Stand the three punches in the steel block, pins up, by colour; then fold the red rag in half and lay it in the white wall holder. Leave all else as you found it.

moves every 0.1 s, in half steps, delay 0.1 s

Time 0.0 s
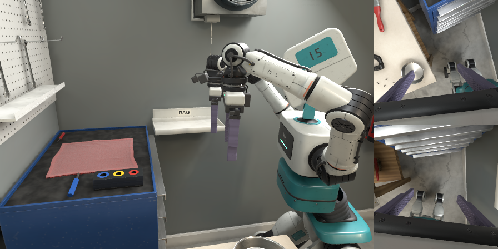C518 R529592515500600500510500600128e581540567 L531578426500600500510500600128e593540394

hold
R500496500 L500496500
R500488500e500488500 L500488500e500488500
R500476500e500474500 L500476500e500474500
R500464500e500464500 L500464500e500464500
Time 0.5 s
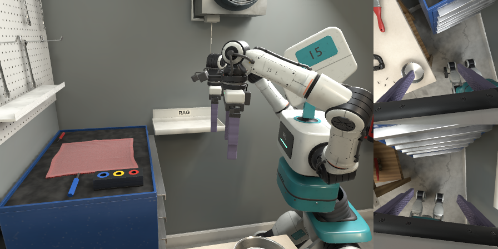C518 R529590515500600500510500600128e581539567 L531576426500600500510500600128e593539394

R500456500e499460498 L500456500e499460503
R500452500e501460497 L500450500e498458504
R500456500e501460497 L500456500e499460503
R500460500e500460500 L500462500e500460500
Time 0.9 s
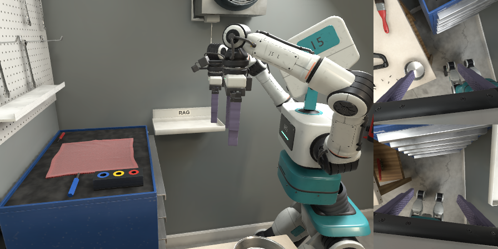C518 R529580515500600500510500600128e581531566 L531566426500600500510500600128e593530395

R500462500e500460500 L500462500e502460499
R500460500e500460500 L500460500e500460500
R500460500e500460500 L500460500e500460500
R500460500e500460500 L500460500e500460500
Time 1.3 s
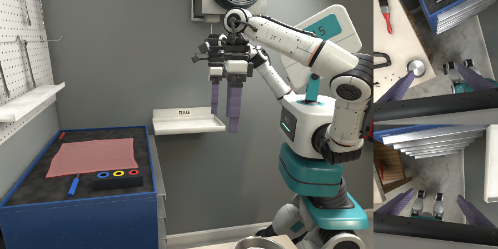C518 R529570515500600500510500600128e581522566 L531557426500600500510500600128e593521395

R500462500e498462501 L500462500e500462500
R500462500e498462501 L500464500e500462500
R500464500e500460500 L500464500e502462499
R500462500e500460500 L500460500e500460500
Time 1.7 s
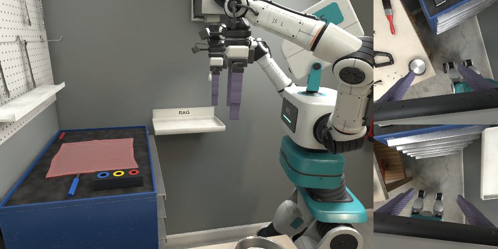C518 R529562515500600500510500600128e581513566 L531548426500600500510500600128e593512395

R500460500e500460500 L500460500e500460500
R500460500e500460500 L500462500e500460500
R500462500e500460500 L500462500e499462498
R500466500e499460503 L500466500e501462497
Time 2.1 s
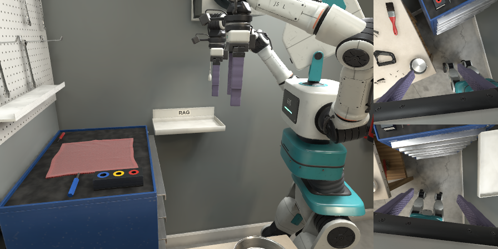C518 R529553515500600500510500600128e581504566 L531540426500600500510500600128e593503395

R500476500e499464506 L500476500e501466494
R500488500e499480503 L500488500e501482494
hold
hold
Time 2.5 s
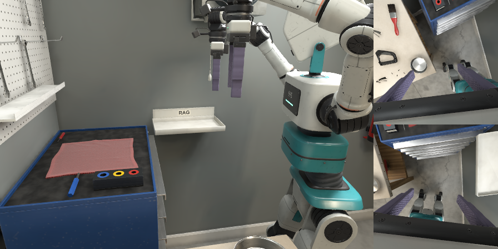C518 R529548515500600500510500600128e581497567 L531535426500600500510500600128e593497394

hold
hold
L504528492509504513500
L511558483517506529500
L516572480522508536500e574586391
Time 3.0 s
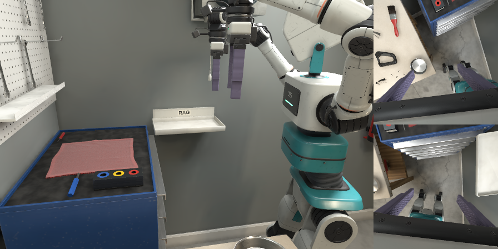C518 R529549515500600500510500600128e581497567 L531538425496600502511498599128e595499390

L515574483524510537500e566616394
L511572488524510537500
L500562493519512536500
L492552498516514535500
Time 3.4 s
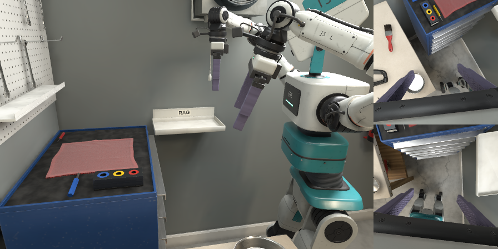C518 R529548515500600500510500600128e581497567 L534554421468592521520485597128e609525366

L489548502515516533500
L472544512514522539500e467690505
L447538525513530549460e478680529
L424522538509538554460
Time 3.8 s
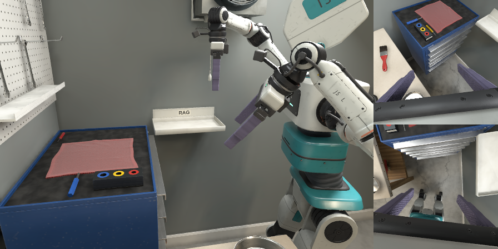C518 R529548515500600500510500600128e581497567 L530565422447576537538482591128e605566361

L404502551500542555460
L403494557488542551500
L414492555475538545460e465468497
L443496540462530533460e463442491
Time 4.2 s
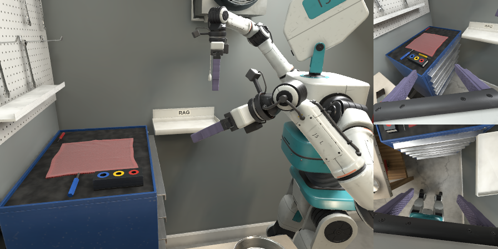C518 R529548515500600500510500600128e581497567 L511567433436552557568504573101e601583366

L485506517449516514460e462438494
L516512499445506503460e451462509
L539516483439498495460e440472518
L551518476438490490480e434468524
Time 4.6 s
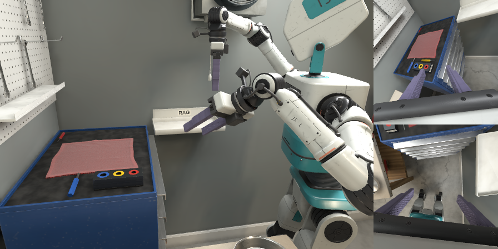C518 R529548515500600500510500600128e581497567 L506568438437562547576537553052e591572366

L545512477451490492500e448468520
L532508483467494493500e462474518
L516506492482496495500e476488511
L503502498
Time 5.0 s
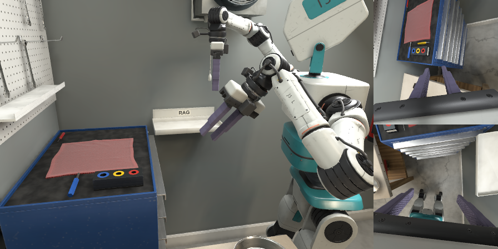C518 R529548515500600500510500600128e581497567 L515571434439578516576551541032e580566370

R500500500
hold
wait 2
B501500500
B506500503
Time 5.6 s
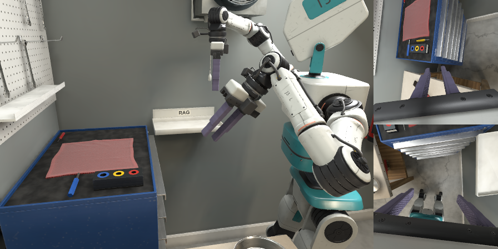C518 R529548515500600500510500600128e581497567 L516571434440579514576551540032e579566371

L500500500 B516500508
B527500513
B537501517
B546501521
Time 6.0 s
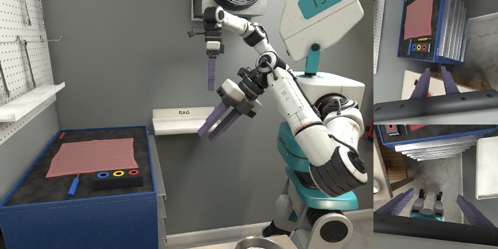C518 R522548513500600500507500600128e573497566 L511571432439579513575551542032e575566370

L499502498 B553501525
B558501528
B562502530
R499500498 B564502530
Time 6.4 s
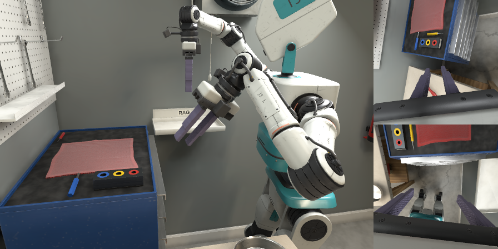C518 R498548506500600500500500600128e545497562 L493571424439579508572551547032e562566367

B564502530
B563502530
B560502529
B555501527
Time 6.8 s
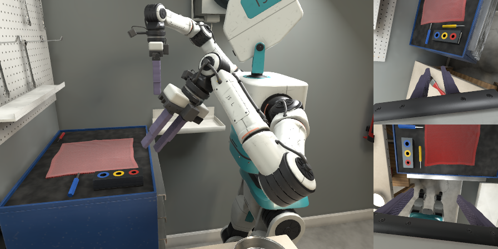C518 R469548494500600500490500600128e510497554 L472571412438579502567551554032e546566362

B548501523
B541501519
B532501515
B522500511
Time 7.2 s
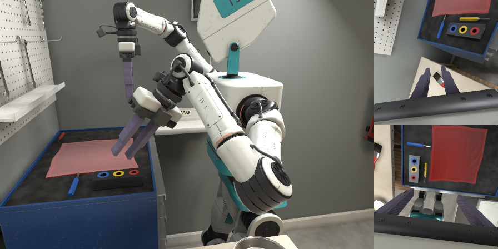C518 R447548483500600500483500599128e484497546 L456571401438579498563551559032e534566357

B511500506
B502500504
R504498502 B499500512
B499500525
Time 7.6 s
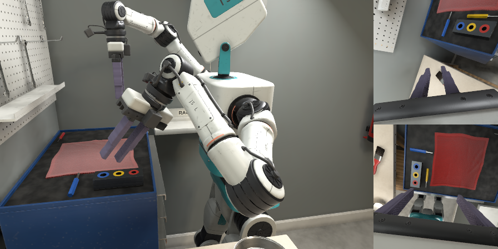C518 R441549479500600500481500598128e477497543 L452571397439579496562551560032e531566355

B500500539
R499502496 B501500550
L503500498 B501500559
B500500566
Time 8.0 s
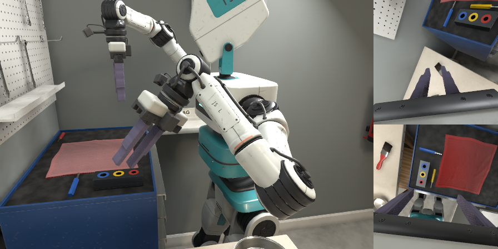C518 R444548467500600500470500595128e471497535 L464571387439579489554551567032e547566354

B500500570
B500500572
B500500571
B500500568
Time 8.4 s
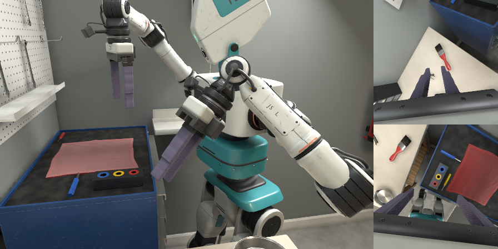C518 R452549444500600500450500587128e464497517 L488571371443579477539551577032e577566356

B500499562
B500499554
B500500543
B500501531
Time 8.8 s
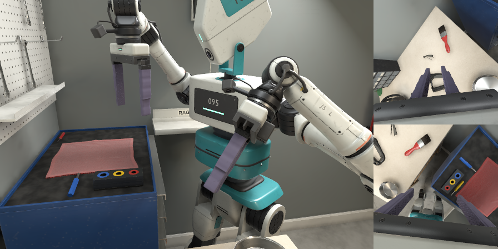C518 R463549426500600500434500575128e461497499 L513571361448579466523551583032e602566364

L497500499 B500500518
R498500501
L497500502
L498500501
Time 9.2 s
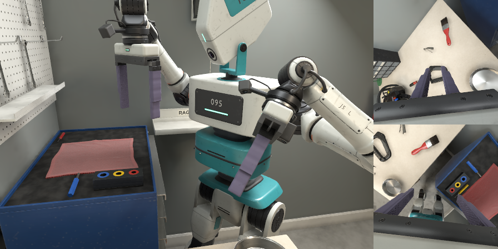C518 R467549421500600500430500571128e460497494 L521571359451579463518551584032e610566367

hold
hold
hold
R488514529498506504460
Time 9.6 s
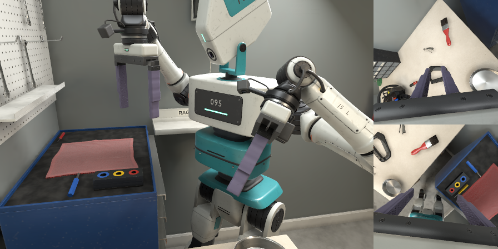C518 R467549421500600500430500571128e460497494 L521571359451579463518551584032e610566367

R477530559497512507460
R464540584494516509460e466488597
R459552597493520512500e458500610
R457564598494522513500e452518604
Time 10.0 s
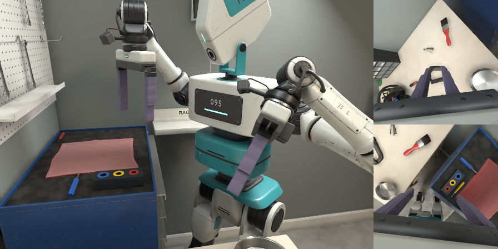C518 R462554432495600497436499577128e455495508 L521571359451579463518551584032e610566367

R457574591494522513460e458528593
R458586581496524515460e457538576
R460596570494526516460e460544560
R462604554494526516460e460548541
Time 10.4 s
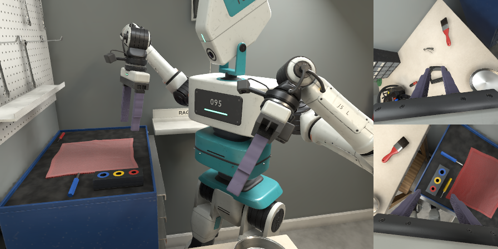C518 R452571452483598493451498587088e445501530 L521571359451579463518551584032e610566367

R464610543494526516460
R467612529493526514477
R472606519493524514500e468540478
R479586509493520512500e466546470
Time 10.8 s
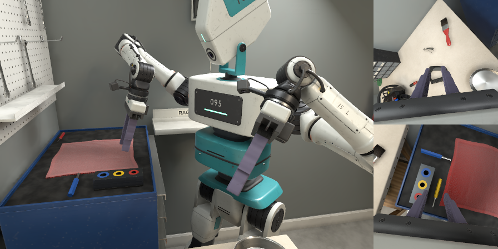C518 R444595462470595492470499595047e437511535 L521571359451579463518551584032e610566367

R485560503496514508500e471544474
R493530500e484528487
Re495510496
hold
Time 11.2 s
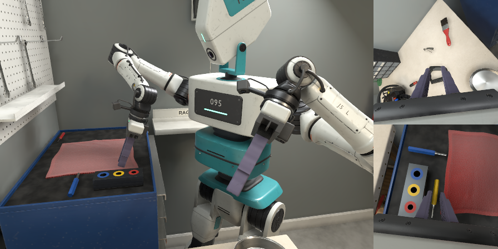C518 R441609463464593493480500598025e431519529 L521571359451579463518551584032e610566367

hold
R498522501
R498542501
R501542502e488528482
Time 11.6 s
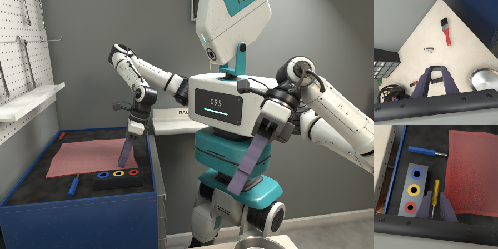C518 R441611463464593493480500598025e431520529 L521571359451579463518551584032e610566367

R503532501498500501476e485534488
R502518499e489524495
R497506499500500500500e497510499
hold
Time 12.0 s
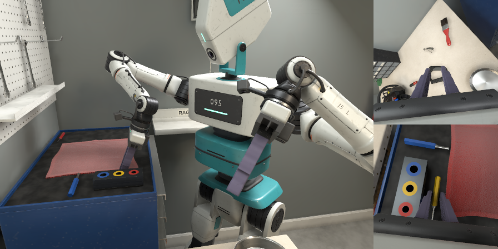C518 R441618464463593492480500598020e428526526 L521571359451579463518551584032e610566367

hold
hold
hold
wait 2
R500472500498502497500
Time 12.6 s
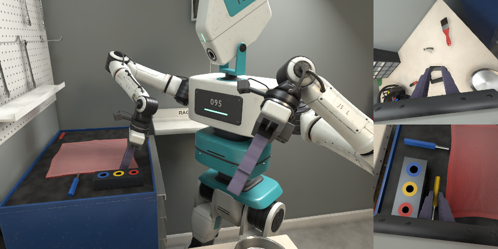C518 R441618463463593492480500598015e428526527 L521571359451579463518551584032e610566367

R501444497494508492500
R504442492485520477500
R508454487475534462500
R509462482468540452500
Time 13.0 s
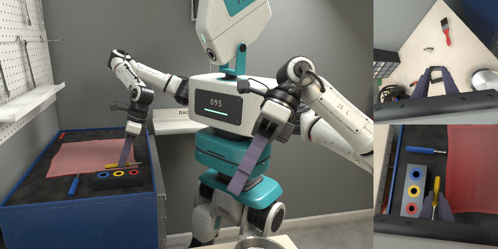C518 R441609463471595489488507599015e429526535 L521571359451579463518551584032e610566367

R508466480467542450500e506542582
R508466480467544450500e511544574
R507464478467544450500e513548570
R506466477465544451500e517552565
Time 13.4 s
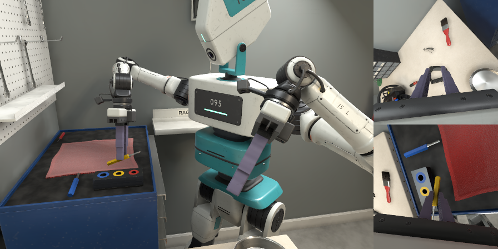C518 R443601458502595469527529592015e430535553 L521571359451579463518551584032e610566367

R503468476465544451500e521552561
R503472476467544450500e524552558
R502474477466544448500e529550555
R499478477467542450500
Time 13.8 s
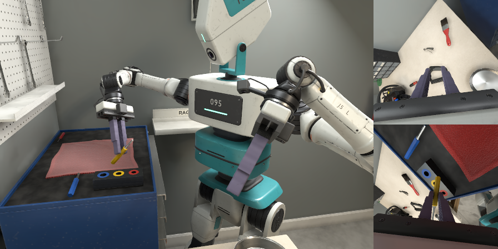C518 R444594453521579442568531567015e434547567 L521571359451579463518551584032e610566367

R496482476465542451500
R497486478467542450500
R494488480469540453500
R494502487477528469500
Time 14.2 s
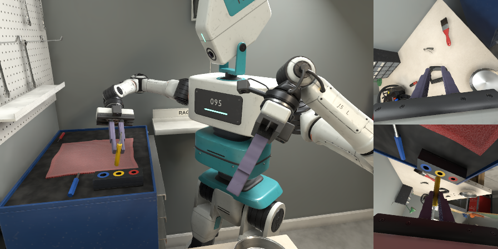C518 R444590448523551417594512533015e442556578 L521571359451579463518551584032e610566367

R497518492488514486500
R498516497497506495500
hold
hold
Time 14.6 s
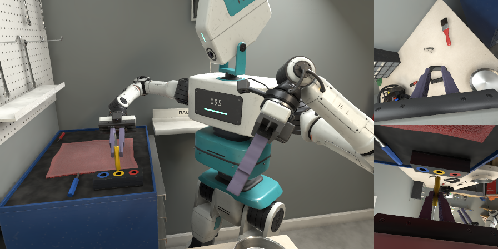C518 R442592446517538409598500518015e445559581 L521571359451579463518551584032e610566367

R500500500500500500500
hold
R503508501
R503516501
R503520501499498498500
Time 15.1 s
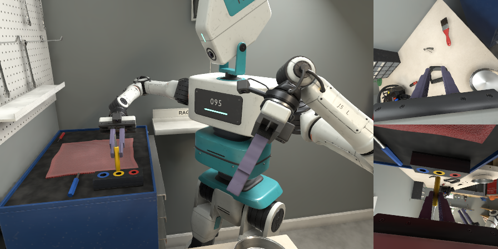C518 R443593446517538409598500518015e445559581 L521571359451579463518551584032e610566367

R502520499
R500526500
R501534502
R500532500
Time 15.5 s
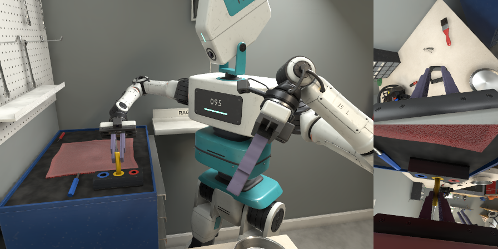C518 R443598446518537409598499519015e444559580 L521571359451579463518551584032e610566367

R500528500500500500517
R500518500
hold
hold
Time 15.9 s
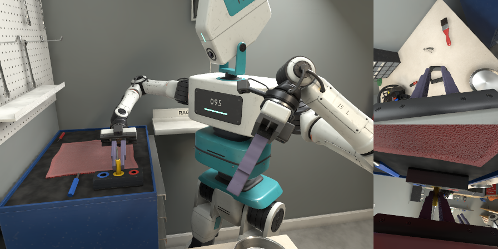C518 R443604446518537409598499519021e443558579 L521571359451579463518551584032e610566367

hold
hold
hold
R499498506
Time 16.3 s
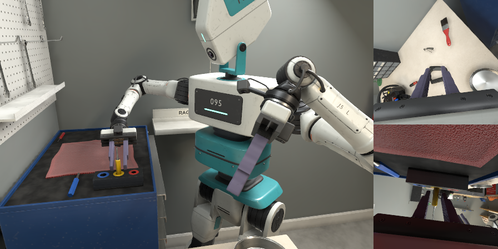C518 R443604446518537409598499519032e443558579 L521571359451579463518551584032e610566367

R496488529
R487478552
R466474549508500502500
R443478526517500503495
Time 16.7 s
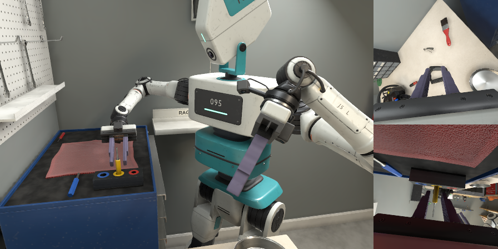C518 R441601452517537409598499519032e449561585 L521571359451579463518551584032e610566367

R418492485527500504500
R400506451533500507500
R399528438534500508500
R405542440529500507500
